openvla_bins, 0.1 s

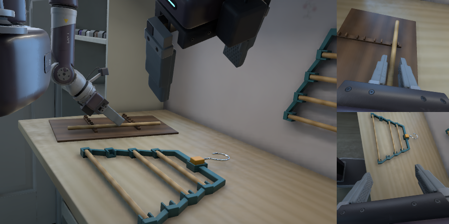R 34 -49 371, -8 55 83, 84 -41 35, 94. L -163 23 1051, 65 60 47, 42 24 -88, 27. Base. Camera 315, 7 -97 -23

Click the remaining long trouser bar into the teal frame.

128 128 128 128 128 128 255 128 129 128 128 128 128 72 128 128 128
